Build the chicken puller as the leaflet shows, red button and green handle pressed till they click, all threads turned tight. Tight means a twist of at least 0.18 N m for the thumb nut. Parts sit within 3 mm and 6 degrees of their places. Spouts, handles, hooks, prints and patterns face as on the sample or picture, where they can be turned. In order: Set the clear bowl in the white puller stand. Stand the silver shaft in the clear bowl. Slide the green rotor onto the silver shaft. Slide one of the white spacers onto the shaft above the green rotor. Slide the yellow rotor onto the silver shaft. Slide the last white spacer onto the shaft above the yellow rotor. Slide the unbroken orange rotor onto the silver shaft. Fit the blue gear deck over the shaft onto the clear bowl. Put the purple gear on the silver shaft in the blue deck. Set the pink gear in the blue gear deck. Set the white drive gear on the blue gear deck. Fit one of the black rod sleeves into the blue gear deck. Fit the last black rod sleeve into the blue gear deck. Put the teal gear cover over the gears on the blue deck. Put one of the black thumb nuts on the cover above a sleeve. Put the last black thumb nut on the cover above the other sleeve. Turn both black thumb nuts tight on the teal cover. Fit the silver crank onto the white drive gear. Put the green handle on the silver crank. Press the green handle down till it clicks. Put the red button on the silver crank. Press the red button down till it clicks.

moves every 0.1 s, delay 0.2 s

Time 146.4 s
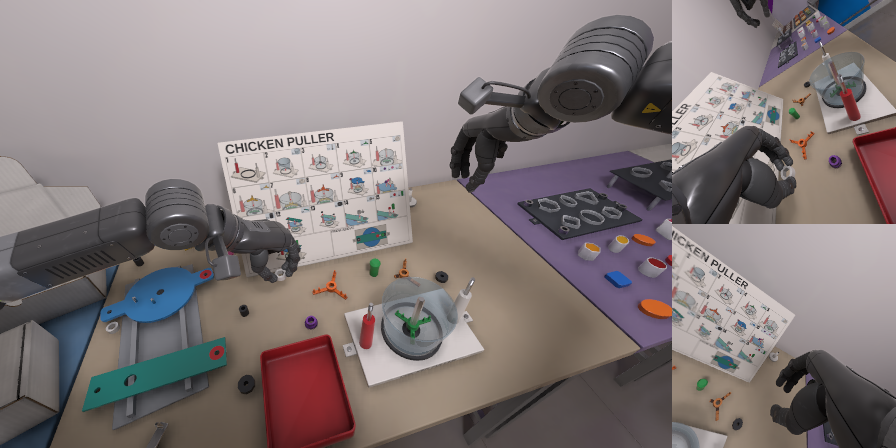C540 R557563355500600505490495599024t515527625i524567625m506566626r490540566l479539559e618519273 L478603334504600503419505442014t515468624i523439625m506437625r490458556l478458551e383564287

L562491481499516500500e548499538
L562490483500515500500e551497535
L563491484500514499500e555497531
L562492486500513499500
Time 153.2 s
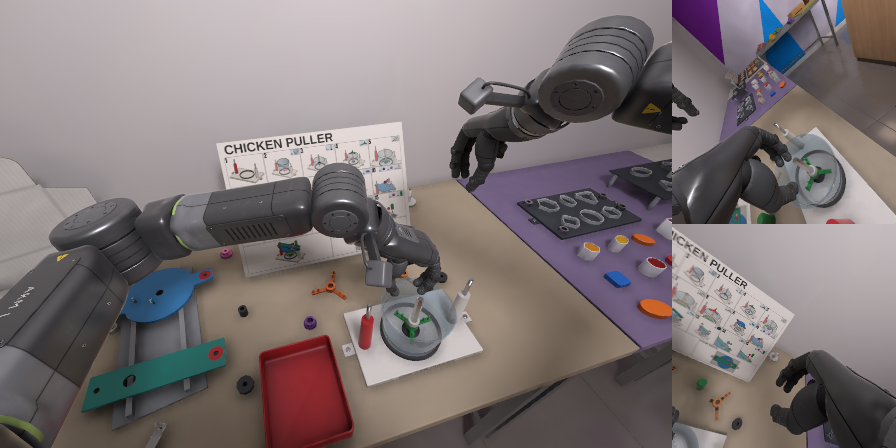C540 R557563355499600505490495599024t515527625i524567625m506566626r490540566l479539559e617519273 L528596323506600501403506477029t515475624i524431625m507431626r490460566l478461558e425564315

L438506515500482500500
L439507515500481500500e451498468
L439508516500480501500
L439510517499479501500
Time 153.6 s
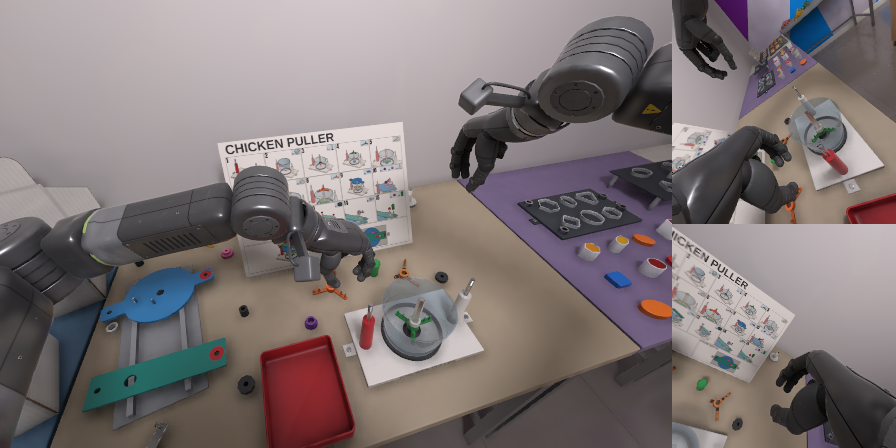C540 R557563355499600505490495599024t515527625i524567625m506566626r490540566l479539559e618520273 L503598329506600503411506455029t515475624i524431625m507431626r490460566l478461559e402565305

L441510518499478500500
L441511519500477500500
L441512520500477501500
L442512520500477501500
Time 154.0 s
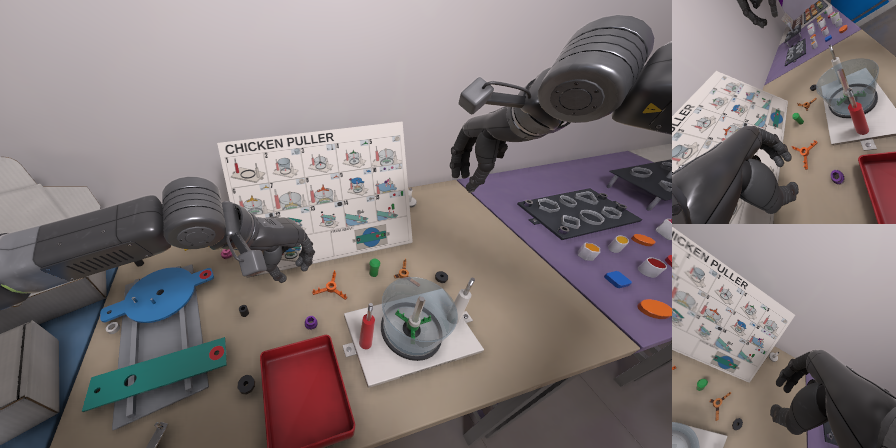C540 R557563355499600505490495599024t515527625i524567625m506566626r490540566l479539559e618520273 L477602337505600503429506430029t515475624i524431625m507431626r490460566l478461559e385564290

L443512522500477501500
L443513524500478501500e487494479
L445513526501479500500
L445513528501478500500
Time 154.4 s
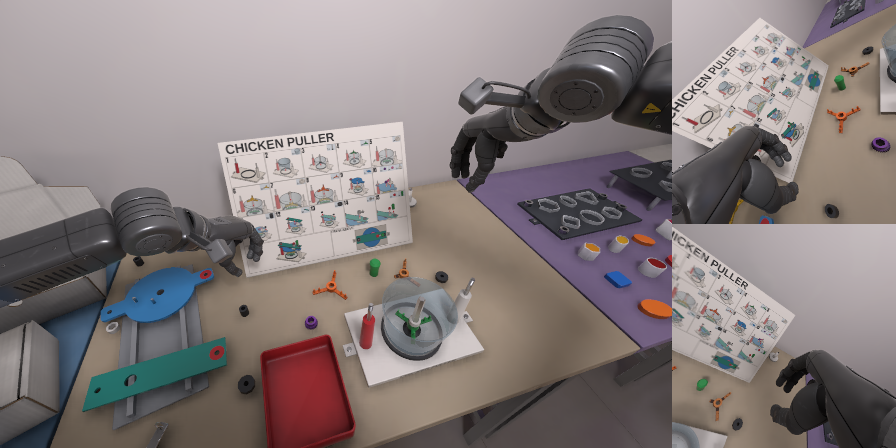C540 R557563355499600505490495599024t515527625i524567625m506566626r490540566l479539559e618520273 L450608347502600504460505409029t515475624i524431625m507431626r490460566l478461559e375563275

L448514530500479500500
L451514534500481501500
L454515539500483501500
L459514543501484501500
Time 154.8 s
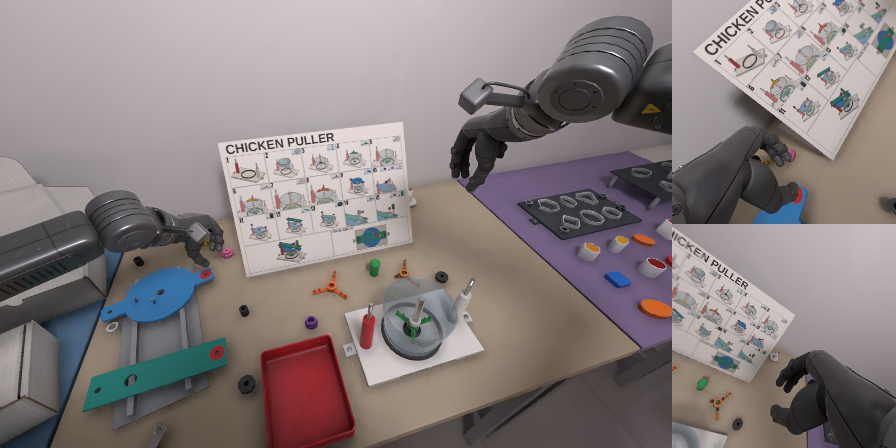C540 R557563355500600505490495599024t515527625i524567625m506566626r490540566l479539559e618520274 L429614358502600505486505401029t515475624i524431625m507431626r490460566l478461559e373563272

L470512546501487500500
L482511545500489500500e521509530
L493508533500493501500e519505526
L499506520501497501500
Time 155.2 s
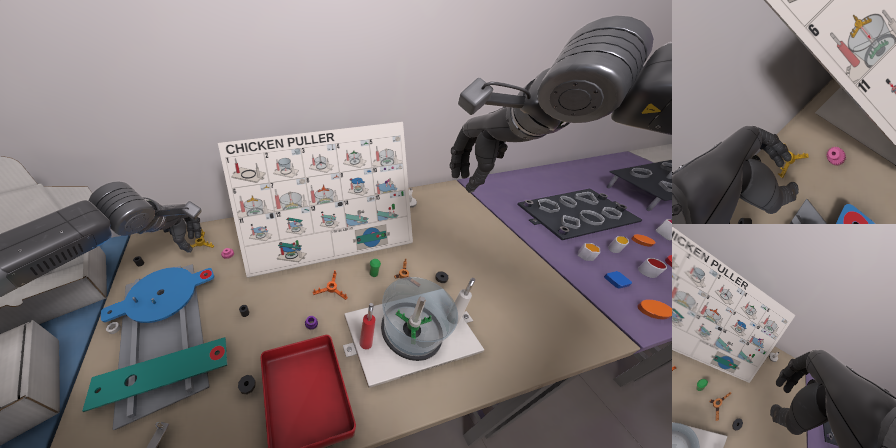C540 R557563355500600505490495599024t515527625i524567625m506566626r490540566l479539559e618520273 L410621378500600505511505401029t515475624i524431625m507431626r490460566l478461559e380567282

L502504508501499501500
L502502501
L501500499
hold
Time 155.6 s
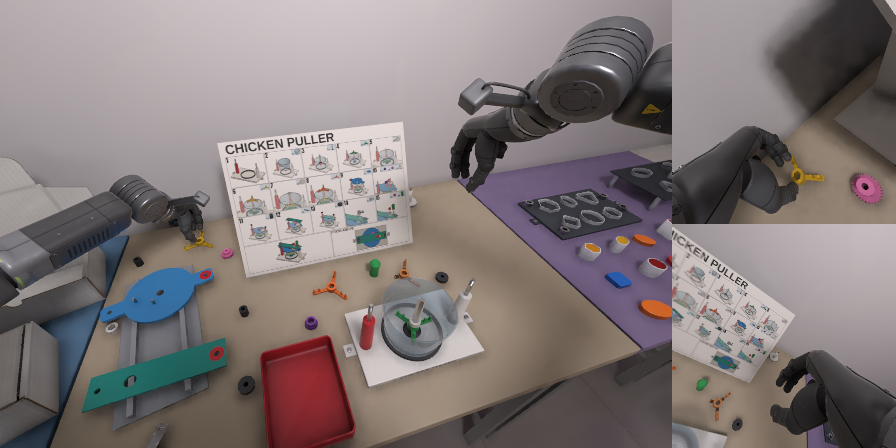C540 R557563355500600505490495599024t515527625i524567625m506566626r490540566l479539559e618519273 L409624385499600505516505401029t515475624i524431625m507431626r490460566l478461559e383569286

hold
L502499499
L502500499
L501505498
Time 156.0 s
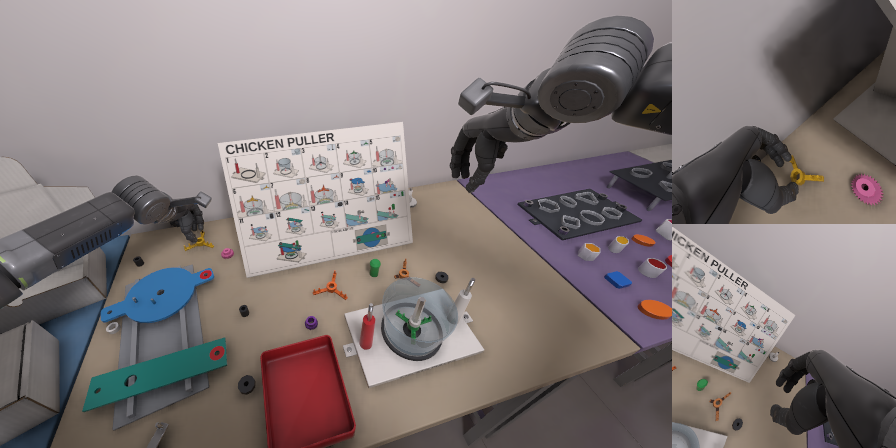C540 R557563355500600505490495599024t515527625i524567625m506566626r490540566l479539559e618520273 L409624386499600505516505401029t515475624i524431625m507431626r490460566l478461559e383569286

L501511497501499500500
L501512497
L501508499
L501505499
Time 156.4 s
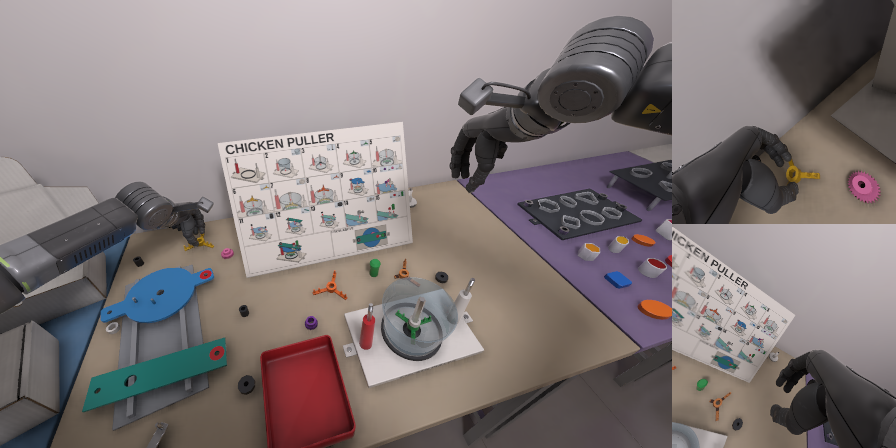C540 R557563355500600505490495599024t515527625i524567625m506566626r490540566l479539559e618520273 L409628385499600505517505402029t515475624i524431625m507431626r490460566l478461559e383570286

L501503499t500499500i500501500m500502499
Lt500496499
L500499500500500500500t500499500m500501500
Lt500498500m500501500
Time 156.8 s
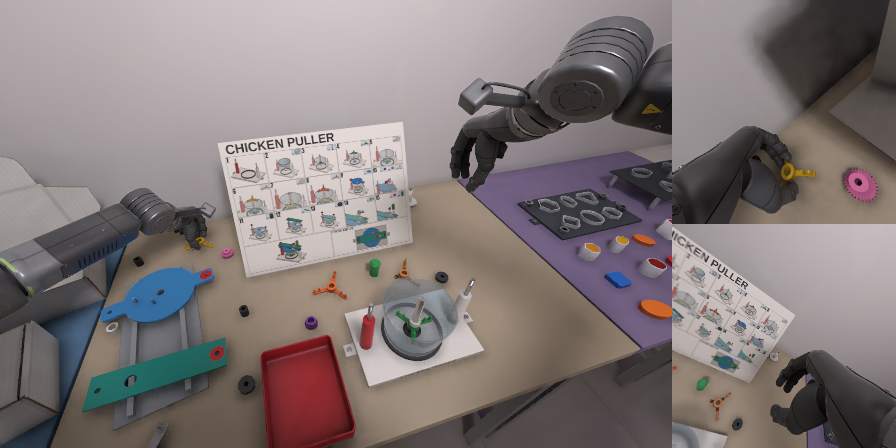C540 R557563355500600505490495599024t515527625i524567625m506566626r490540566l479539559e618520273 L409631385499600506517506402028t515475624i524432625m507432625r490460566l478461559e384571286

Lt500494499i500502499m500503499r500500498l501500498
Lt500497500i500503500m500504500r499500500l501500500
Lt500498501m500504501
Lt500503501i500502501m500499501r500500501
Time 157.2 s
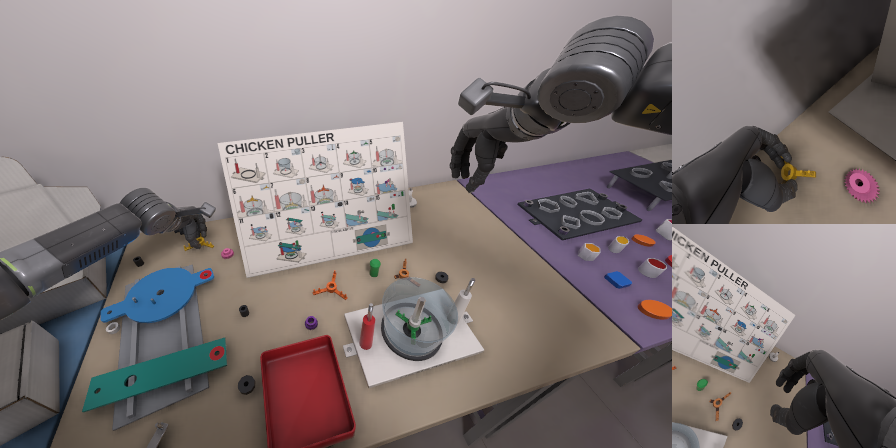C540 R557563355500600505490495599024t515527625i524567625m506566626r490540566l479539559e618520273 L409631385499600505517505402022t515470623i524433624m506434624r490460565l479461558e384571286

Li500503500l500500501
Li500504500
Lt500496499i500500499m500503499
Lt500491498i499501499m500506498r500500498l500500498
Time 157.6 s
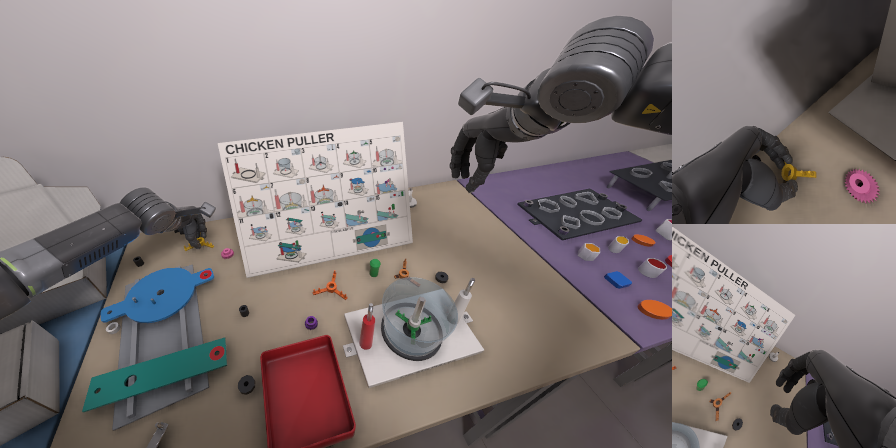C540 R557563355500600505490495599024t515527625i524567625m506566626r490540566l479539559e618520273 L409631385499600505517506402022t515472624i524436625m507434625r490460566l479461559e384571286

Lt501489497i499502499m500506498r500500497l501500497
Lt500493498
Lt500494499r500500497l501499497
Lt500495499i500504499r500500497
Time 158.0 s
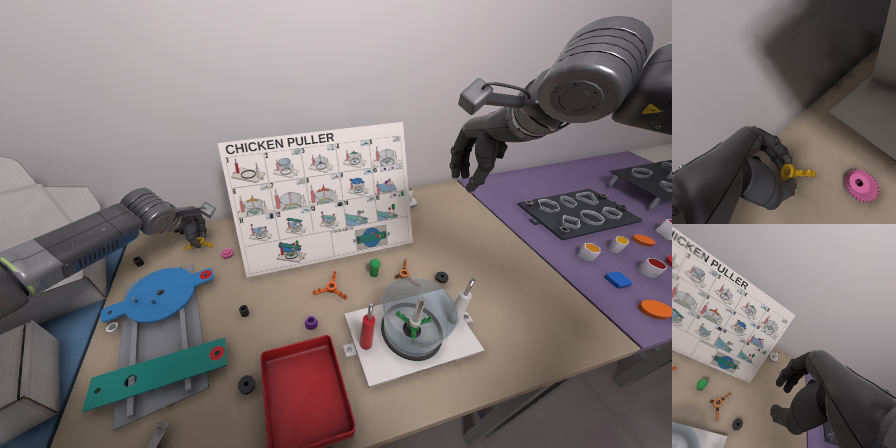C540 R557563355500600505490495599024t515527625i524567625m506566626r490540566l479539559e618520273 L409631385499600505517505402018t515469624i523436625m507437625r490460564l479461557e384571286

Ll500500498
Lr500500497l500500498
hold
hold
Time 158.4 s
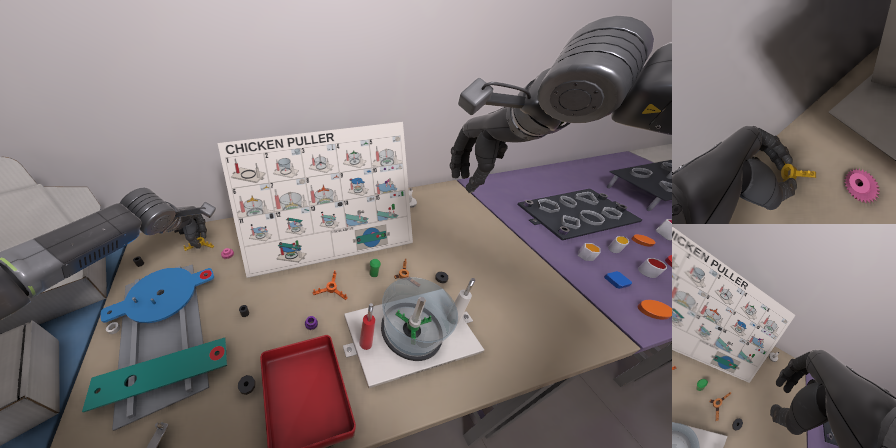C540 R557563355500600505490495599024t515527625i524567625m506566626r490540566l479539559e618520273 L409631385499600505517505402018t515470624i524437625m507437625r490460561l479460555e384571286

L501498499r500499498l500499498
L502498499
hold
Lr499499499l500499499
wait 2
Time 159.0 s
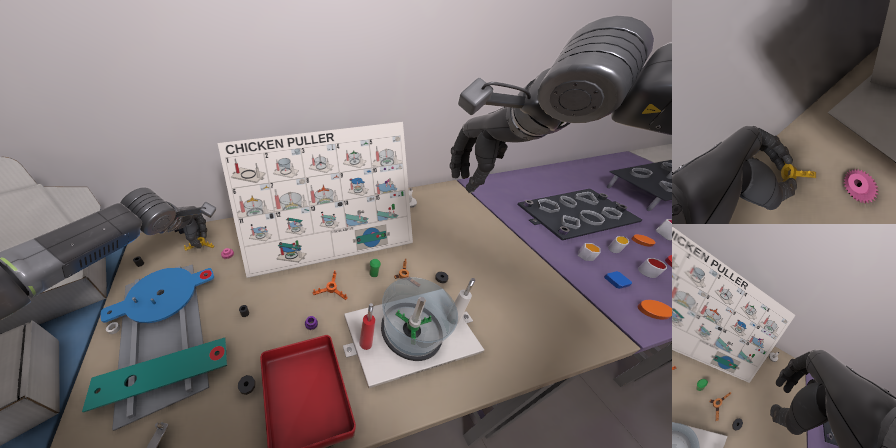C540 R557563355500600505490495599024t515527625i524567625m506566626r490540566l479539559e618520273 L410630385499600505517505402018t515470624i524437625m507437625r490459557l478459551e384571286

L501492496r500498499
L501484491500501500500
L505479476500504500500
L511478460500508500500
L522476452500511500500t501493498
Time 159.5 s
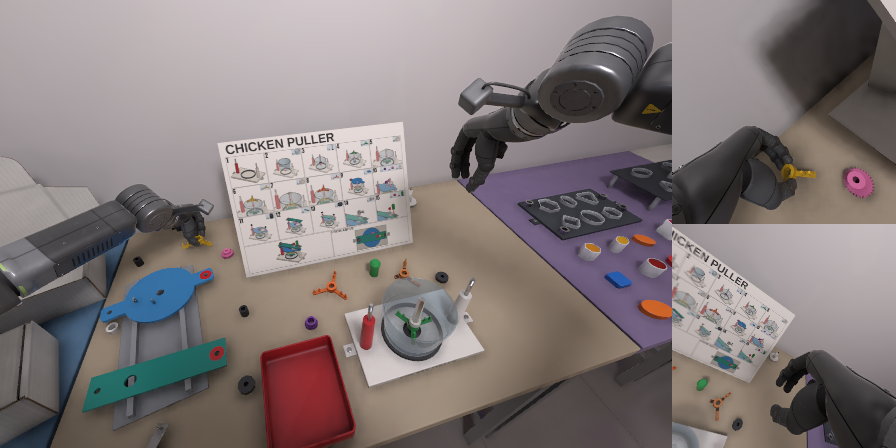C540 R557563355500600505490495599024t515527625i524567625m506566626r490540566l479539559e618520273 L410627383499600506516506401018t515470624i524437625m507437625r490457556l478458551e383570285

L532473454500513500500t501492498m499504499
L542473458499515500500t501491498i499504499m499505499
L547475463499516500500t501490498e495488494
L550476467499517500500i499505499m500505498e499490501
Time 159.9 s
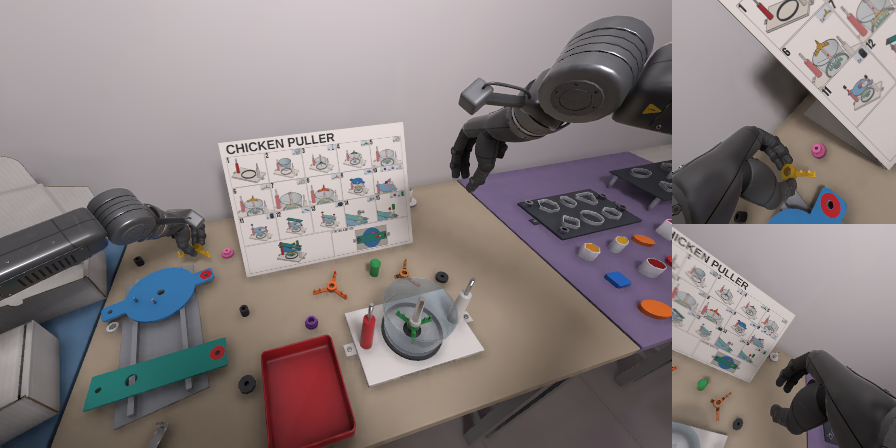C540 R557563355500600505490495599024t515527625i524567625m506566626r490540566l479539559e618520274 L420616365500600506500506400017t515469624i524437625m506437625r490457556l478458551e375565274

L553476469499518500500
L554477471499519499500
L555479473500520499500
L556479475500521500500
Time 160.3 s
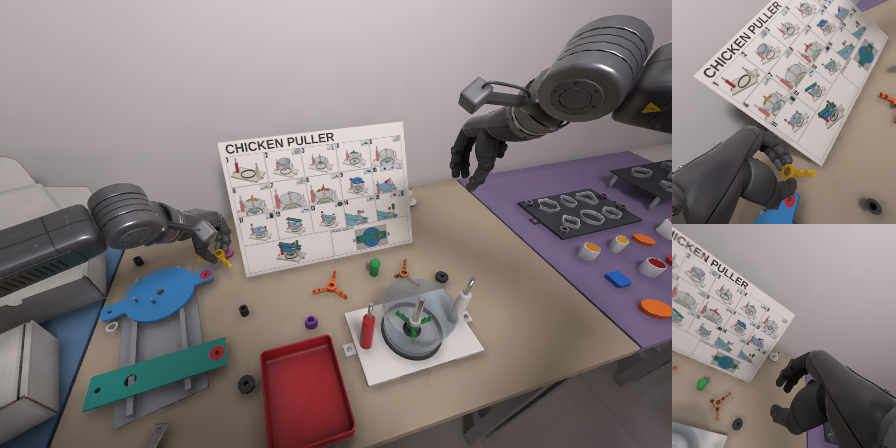C540 R557563355500600505490495599024t515527625i524567625m506566626r490540566l479539559e618519273 L441607351501600506475506403017t515469624i523437625m506438625r490457556l478458551e374561273

L557480477500521500500
L558481478499520500500
L559482479499520500500e527499535
L559483480500520500500e531496536
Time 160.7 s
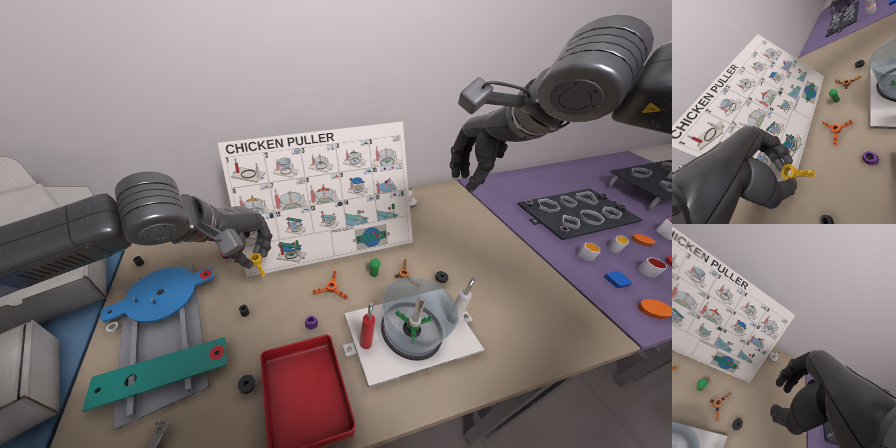C540 R557563355500600505490495599024t515527625i524567625m506566626r490540566l479539559e618519273 L465598341503600505447506415017t515469624i523437625m506438625r490457556l478458551e379562282

L559485480500520499500e535496535
L559486481500519499500
L559487482500519500500t500490497
L560489483500518500500
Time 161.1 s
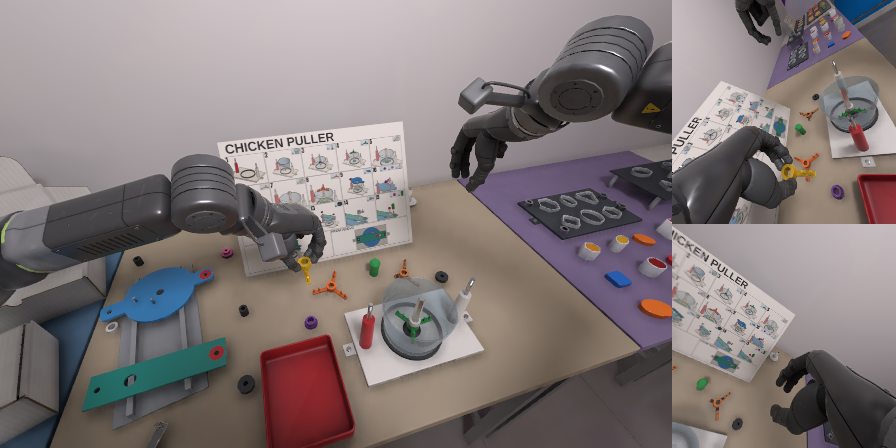C540 R557563355500600505490495599024t515527625i524567625m506566626r490540566l479539559e617519273 L490592333504600504425505434017t515469624i523437625m506438625r490457556l478458551e392561297

L560492483500516499500
L561496483500515499500
L560501485500514500500e554498519
L554510487500512500500e549503513
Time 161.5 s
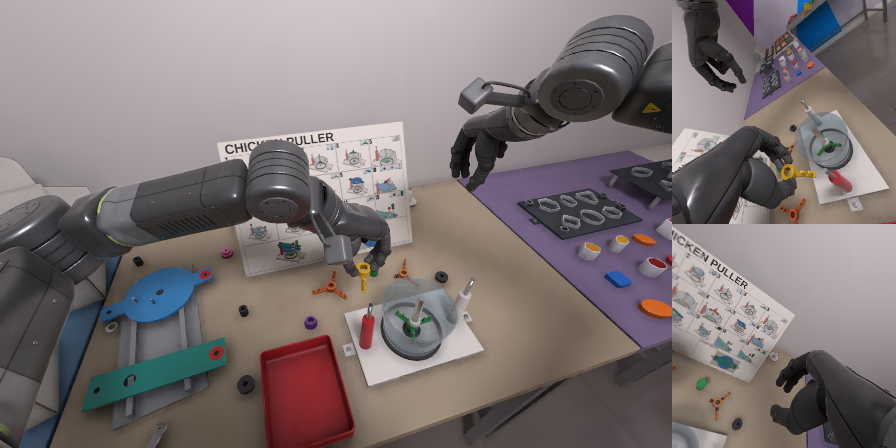C540 R557563355500600505490495599024t515527625i524567625m506566626r490540566l479539559e617519273 L515588326505600502411505455017t515469624i523437625m506438625r490457556l478458551e412560311

L545519489500510499500e540508508
L526521494500506499500e522513503
L510517497501503499500
L500510499
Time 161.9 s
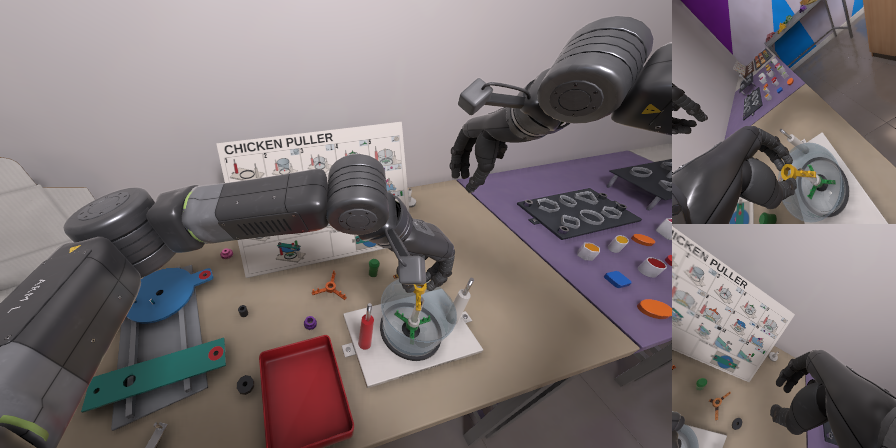C540 R557563355499600505490495599024t515527625i524567625m506566626r490540566l479539559e617519273 L537594321504600501405504471017t515469624i523437625m506438625r490457556l478458551e432561317

L498505499
L498501500
hold
hold
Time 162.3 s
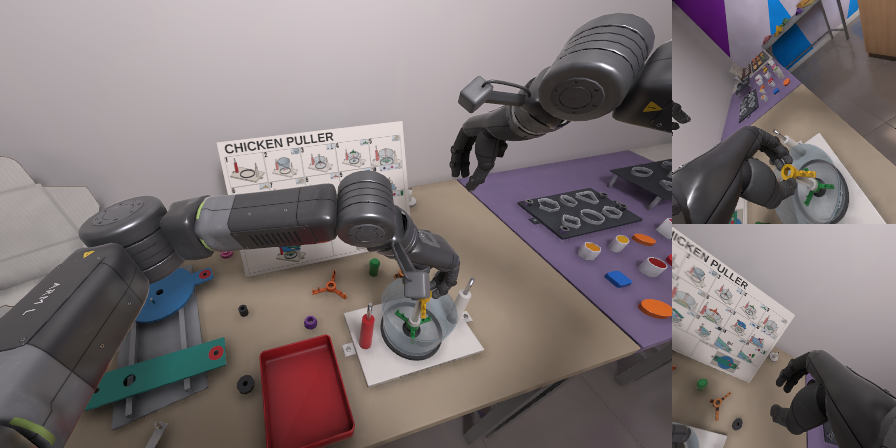C540 R557563355500600505490495599024t515527625i524567625m506566626r490540566l479539559e617519273 L538598321505600502404505472017t515469624i523437625m506438625r490457556l478458551e435564317

hold
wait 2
L498499499
L497499499
hold
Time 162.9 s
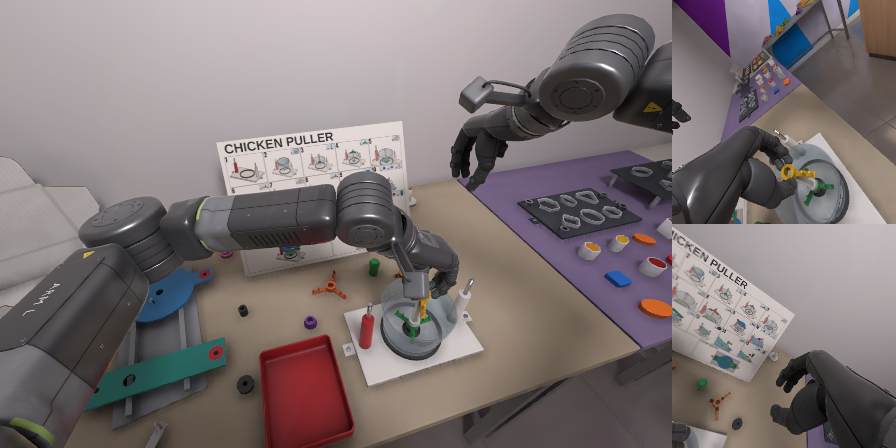C540 R557563355499600505490495599024t515527625i524567625m506566626r490540566l479539559e617519273 L538598321505600502404505472017t515469624i523437625m506438625r490457556l478458551e435564317

hold
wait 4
L500501500499499500500
L500503500498498500500
L500504500
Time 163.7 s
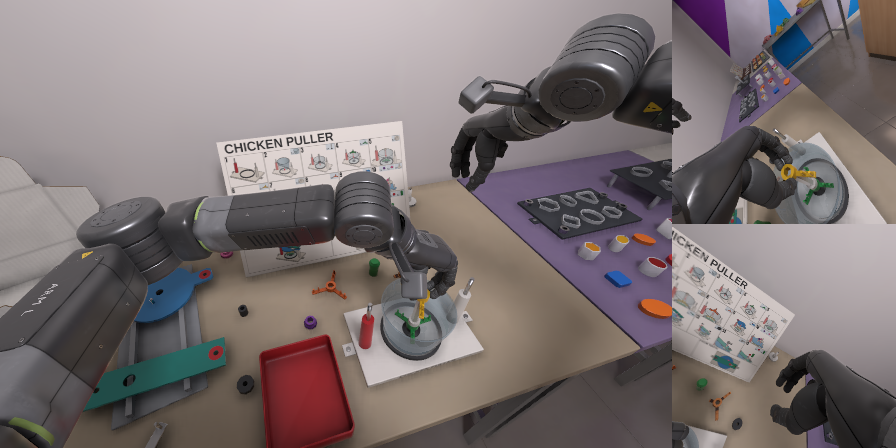C540 R557563355499600505490495599024t515527625i524567625m506566626r490540566l479539559e617519273 L538598321505600502404505472017t515469624i523437625m506438625r490457556l478458551e434564317

L499503499
L499503499
L498503499
L498503499
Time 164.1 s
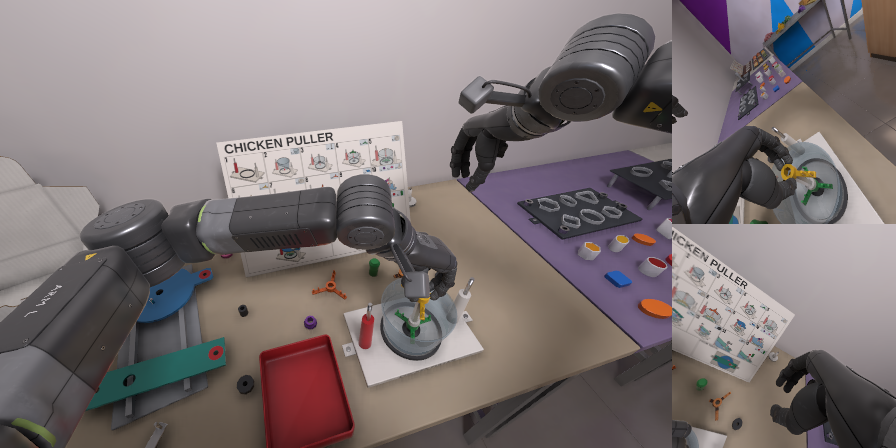C540 R557563355499600505490495599024t515527625i524567625m506566626r490540566l479539559e617519273 L538600321505600500405505470017t515469624i523437625m506438625r490457556l478458551e435566317

L499503499
hold
L499500499
hold
